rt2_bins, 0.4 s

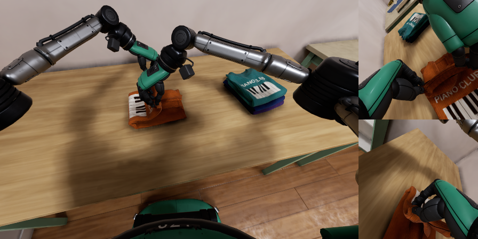R 470 59 116, -1 2 -100, -15 99 2, 0, tips 15 37 124, 21 51 126, 8 52 126, -13 47 121, -27 49 109. L 621 73 117, 0 1 -100, -15 99 1, 0, tips 14 -39 125, 22 -51 126, 3 -50 126, -13 -47 122, -28 -49 109. Base. Camera 145 -5 460, 58 -5 -81, -7 -100 1

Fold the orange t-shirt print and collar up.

0 130 112 117 133 128 128 255 128 128 128 128 128 128 128 128 128 128 128 128 128 128 128 130 112 117 133 129 128 255 128 128 128 128 128 128 128 128 128 128 128 128 128 128 128 128 128 128
